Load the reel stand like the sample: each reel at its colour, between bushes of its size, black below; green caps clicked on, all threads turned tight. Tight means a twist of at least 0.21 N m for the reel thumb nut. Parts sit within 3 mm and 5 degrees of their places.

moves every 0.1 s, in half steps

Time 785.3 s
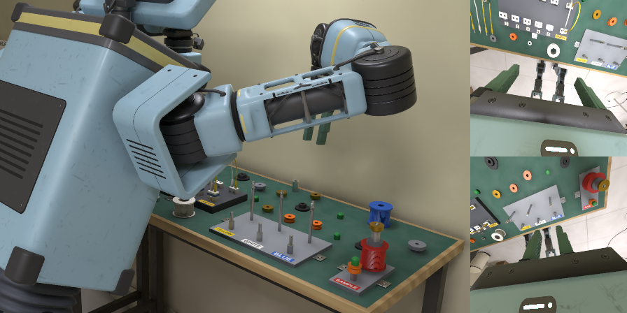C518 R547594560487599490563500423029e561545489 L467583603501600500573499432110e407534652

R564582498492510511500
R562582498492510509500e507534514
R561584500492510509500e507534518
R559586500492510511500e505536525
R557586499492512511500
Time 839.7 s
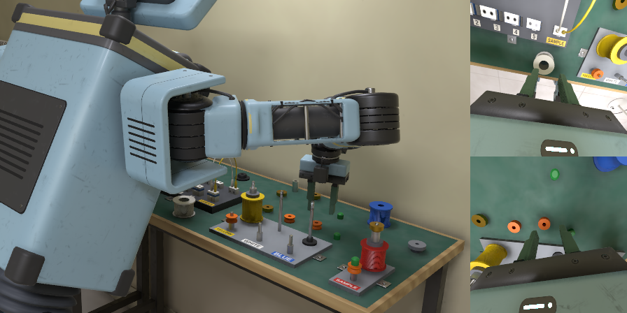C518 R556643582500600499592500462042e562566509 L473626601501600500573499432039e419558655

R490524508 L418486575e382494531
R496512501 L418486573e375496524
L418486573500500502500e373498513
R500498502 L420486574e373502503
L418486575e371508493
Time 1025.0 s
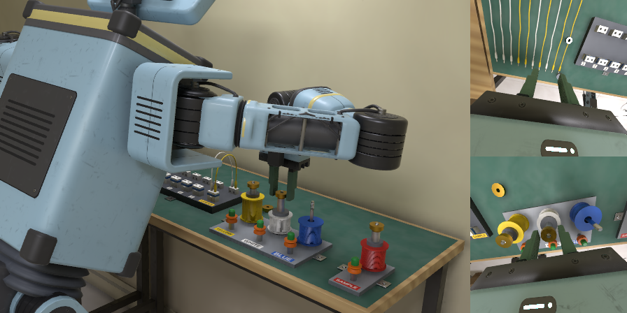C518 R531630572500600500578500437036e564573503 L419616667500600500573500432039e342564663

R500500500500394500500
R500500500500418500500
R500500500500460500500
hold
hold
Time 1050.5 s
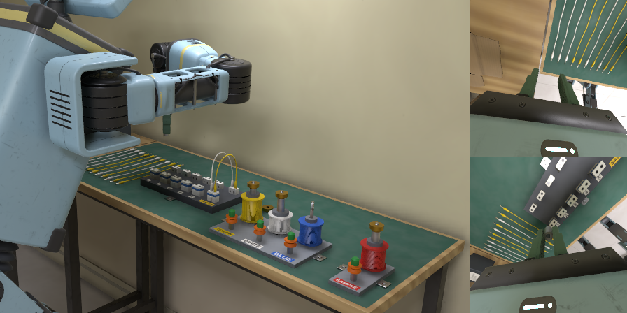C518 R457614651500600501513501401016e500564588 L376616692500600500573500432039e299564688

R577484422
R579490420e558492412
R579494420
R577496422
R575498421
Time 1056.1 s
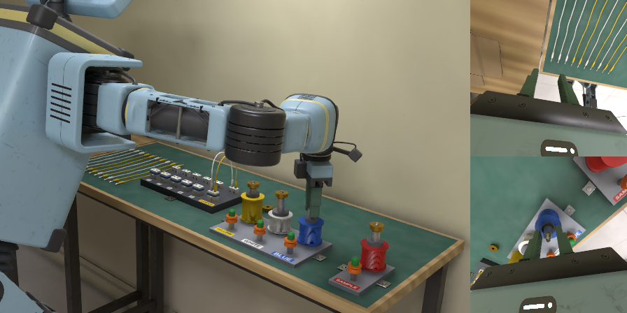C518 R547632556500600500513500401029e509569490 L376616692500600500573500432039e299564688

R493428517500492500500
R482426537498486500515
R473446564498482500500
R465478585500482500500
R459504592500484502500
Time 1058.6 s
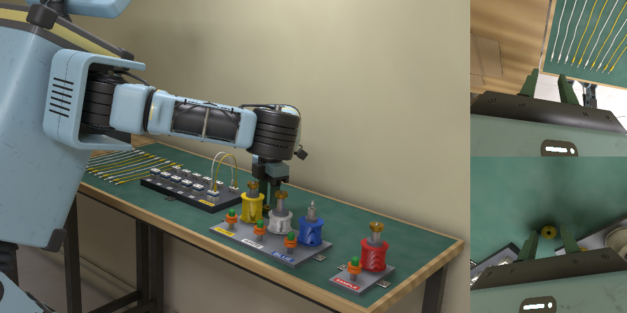C518 R526652607500600500546500411044e520580532 L376616692500600500573500432039e299564688

hold
hold
R500500500500500500460
R500500500500500500460
R500500500500500500460
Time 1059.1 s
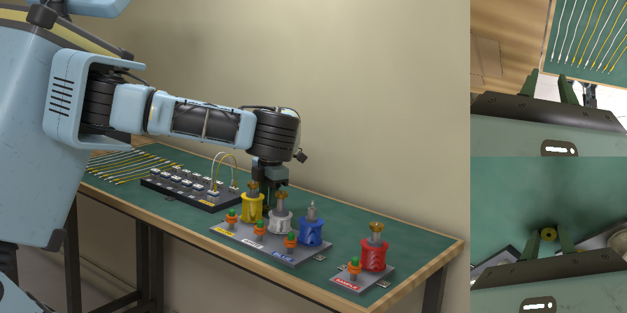C518 R526653606500600500546500411028e520581532 L376616692500600500573500432039e299564688

R500500500500500500472
hold
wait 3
R500482498
R501462496
R507436485
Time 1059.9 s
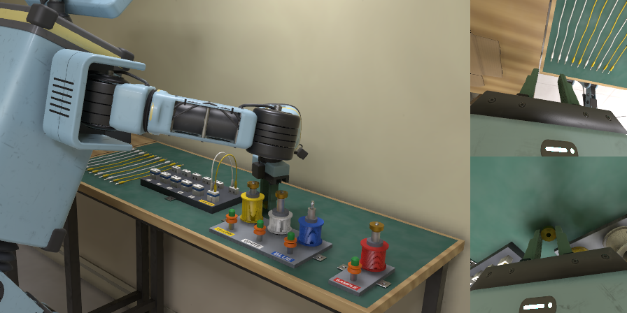C518 R526649606500600500546500411027e520579531 L376616692500600500573500432039e299564688

R513418468
R522414449
R527424434
R534436423
R537446418
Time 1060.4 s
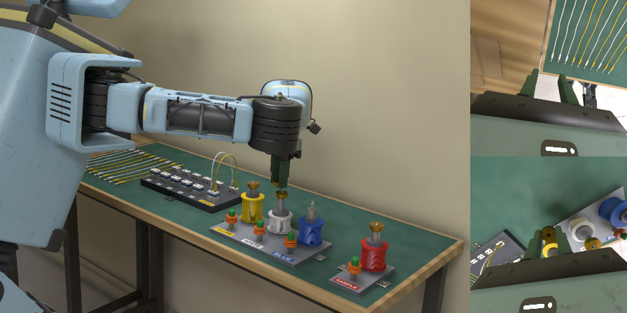C518 R532629592500600500546500411027e519571516 L376616692500600500573500432039e299564688

R538454414
R538458412
R540460410
R540464410
R534472419
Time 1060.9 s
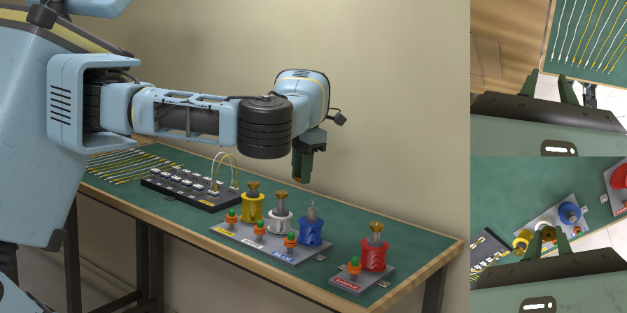C518 R542618568500600500546500411027e513568497 L376616692500600500573500432039e299564688

R528480432
R521490455
R513500474
hold
R501502496
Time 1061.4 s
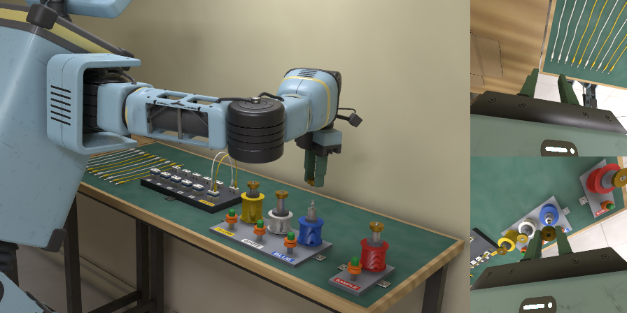C518 R546615557499600500546500411027e509567490 L376616692500600500573500432039e299564688

hold
R500500500
R500502500
R500516500
R500530498
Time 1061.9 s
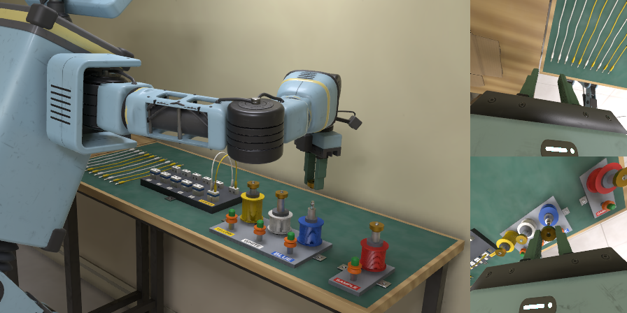C518 R546618557500600500546500411027e509567490 L376616692500600500573500432039e299564688

R500536498
R500534500
R500528500
R500518502500500498500
R500512500
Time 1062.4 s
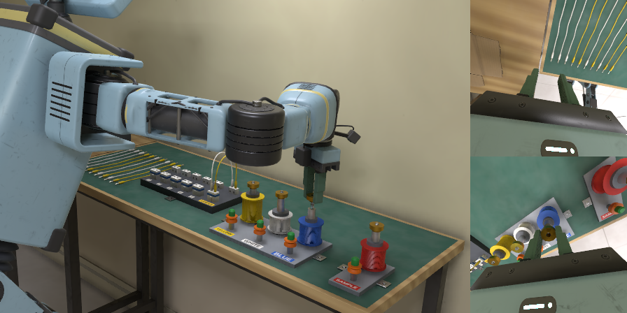C518 R546625556500600500546500411027e509568489 L376616692500600500573500432039e299564688

R500510500
hold
hold
hold
R498504500
R500508500
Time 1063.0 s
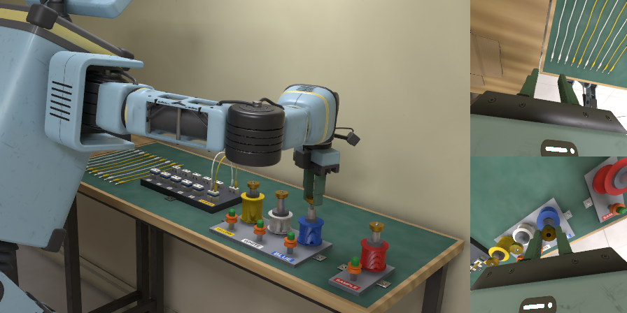C518 R546626556500600500546500411027e509569489 L376616692500600500573500432039e299564688

R500510500
R500510500500508502500
R500506500500544500500
R500502500500586500500e500496498
R498500500500606500500
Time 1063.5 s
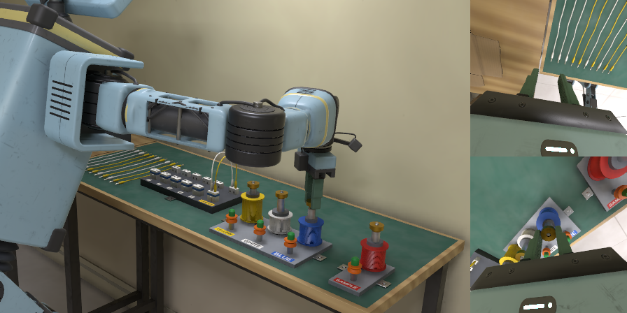C518 R546628557500600500515500401027e509569490 L376616692500600500573500432039e299564688

R498500500500608500500
R498500498502610500500
R498500498502610500500
R498500498500610500500
R498500498500610500500
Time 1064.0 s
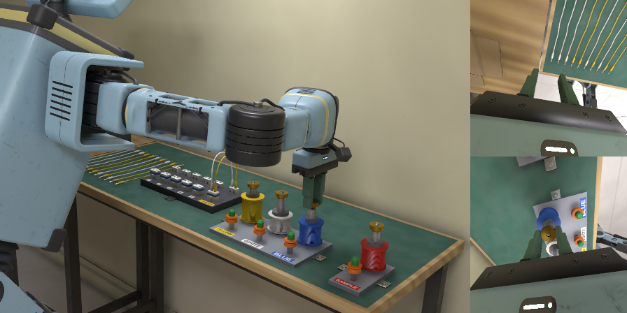C518 R546628557500600500424500435027e509569490 L376616692500600500573500432039e299564688

R498500498502610500500e502494500
R498500498502610500500
R498500498500608502500
R498500498500610502500
R498500498500612502500
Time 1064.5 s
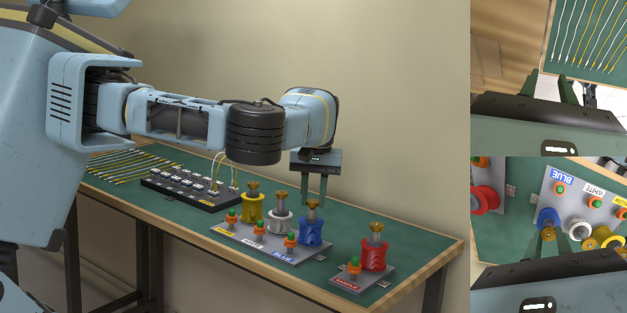C518 R547628557500600500405500530027e509569490 L376616692500600500573500432039e299564688

R498500498500610502500
R498500498500608502500
R498500498502610502500
R498500498502610500500
R498500498502610500500e500494498
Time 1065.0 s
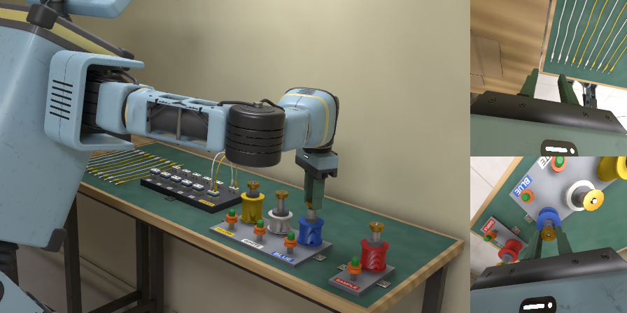C518 R547628557500600500475500597027e509569489 L376616692500600500573500432039e299564688

R498500500502610502500
R498500500502610502500
R498500500500610502500
R498500500500610500500
R498500500502610500500
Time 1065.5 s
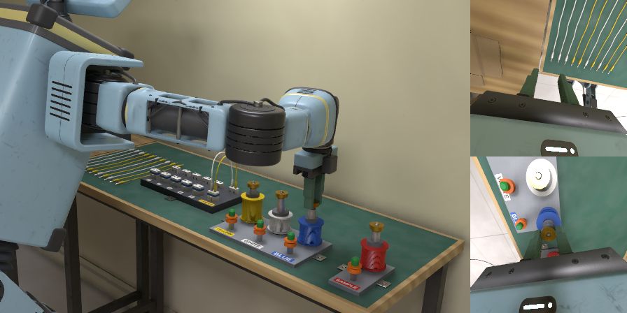C518 R547628557501600500569500572027e509569490 L376616692500600500573500432039e299564688

R498500500502610502500
R498500500502610502500
R498500500500602500500
R498500500500564500500
R498500500500524502500
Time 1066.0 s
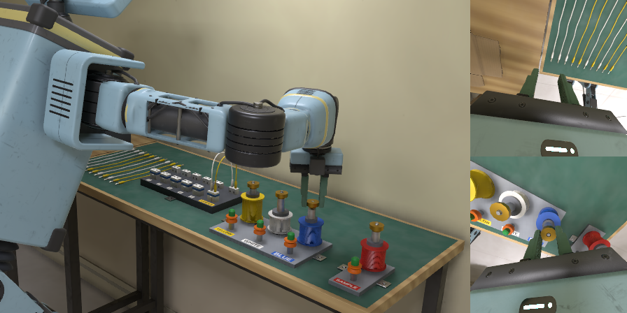C518 R547628556501600500600499492027e509569489 L376616692500600500573500432039e299564688

hold
hold
R498500500500500500510
hold
hold
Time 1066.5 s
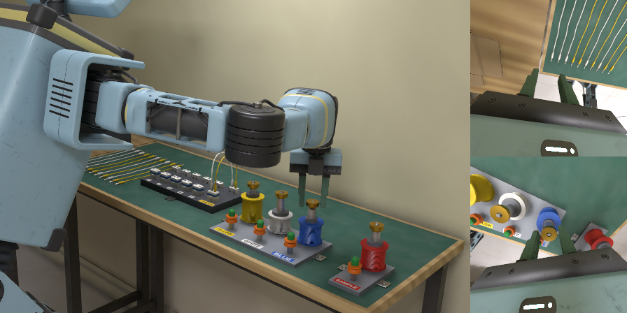C518 R546628556501600500599499490037e509569489 L376616692500600500573500432039e299564688

hold
R502500500500476500500
R500500500500434500500e502492498
R500500500500404500500
R500498500500394500500
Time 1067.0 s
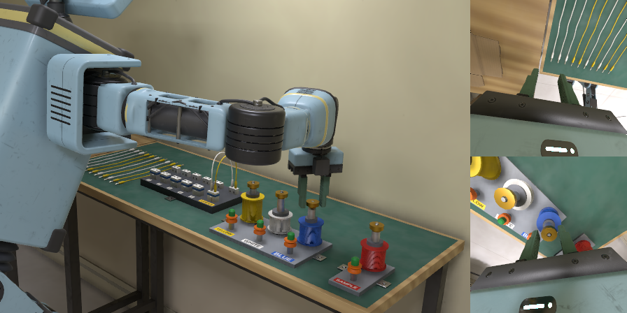C518 R546628557500600500595500531037e509568489 L376616692500600500573500432039e299564688

R500502500500394500500
R500500500500394500500
R500500500500394500500
R500500500500396500500
R500500500500394498500
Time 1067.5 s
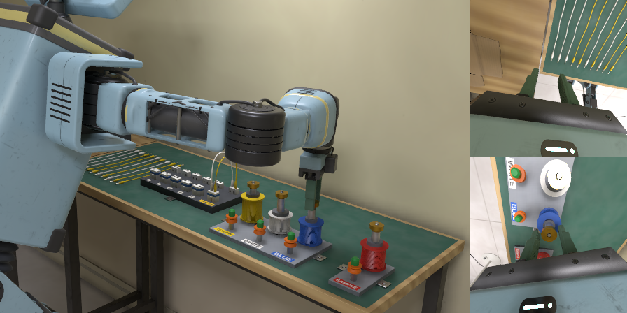C518 R546629556500600500528500596037e509569489 L376616692500600500573500432039e299564688

R500500500500394498500
R500500500500394500500
R500500500500394500500
R500500500500394498500e502494500
R500500500500394498500
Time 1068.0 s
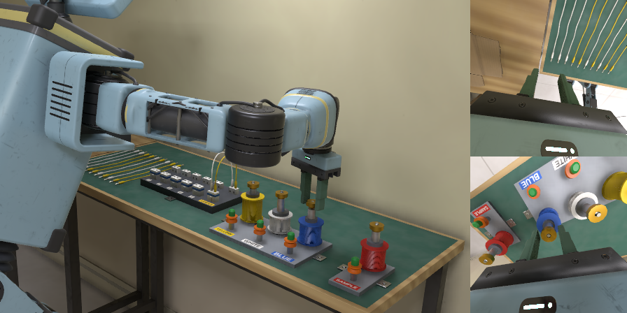C518 R546629556500600500435500576037e509569489 L376616692500600500573500432039e299564688

R500498500500394500500
R500502500498394500500
R500500500500394500500
R500500500500394500500
R500500498500394500500
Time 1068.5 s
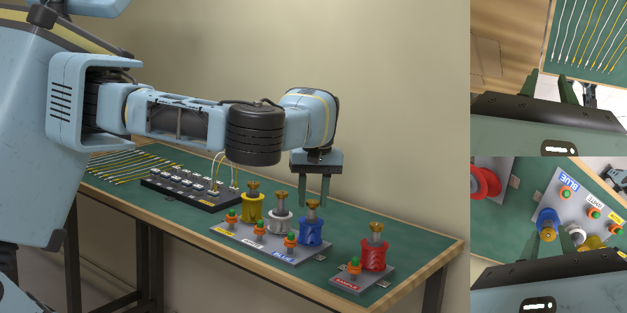C518 R546628556500600500400500498037e509569489 L376616692500600500573500432039e299564688

R500500500500394498500
R500500500500394498500
R500500500500394500500e502494500
R500500500500394500500
R500500502500394500500
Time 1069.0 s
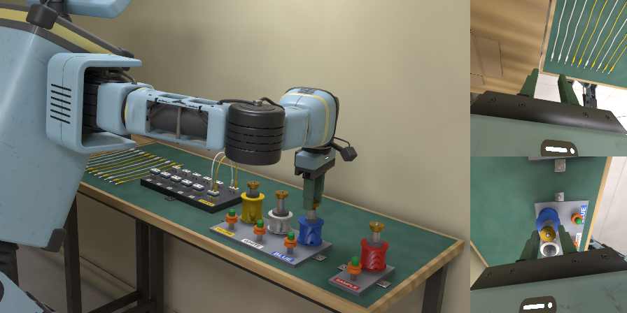C518 R546628556500600500455500411037e509568489 L376616692500600500573500432039e299564688

R500502500498396500500
R500500500500394500500
R500500500500394500500
R500500500500394498500
R500500500500418498500
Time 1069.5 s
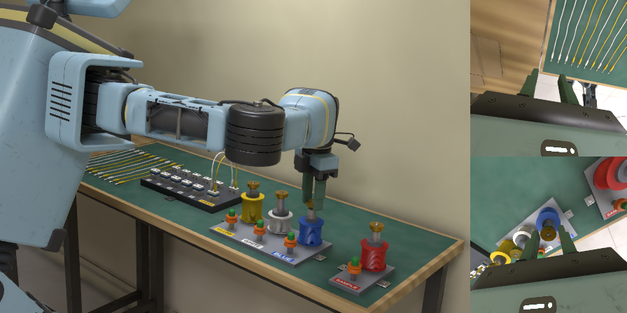C518 R546629557500600500549500413037e509569489 L376616692500600500573500432039e299564688

R500500500500460500500
R500500500
R500500500500498500500
hold
R500500500500500500463
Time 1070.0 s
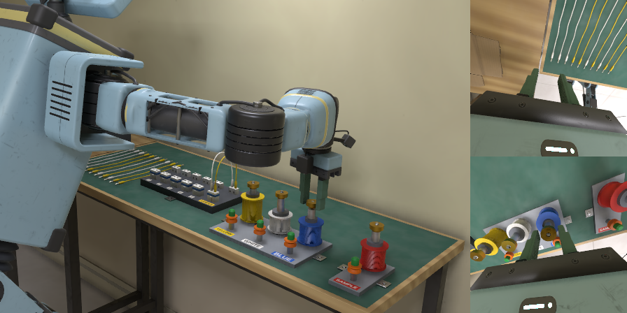C518 R546629556500600500564500423037e509569489 L376616692500600500573500432039e299564688

hold
hold
hold
R500500500500524500500
R500500500500566500500
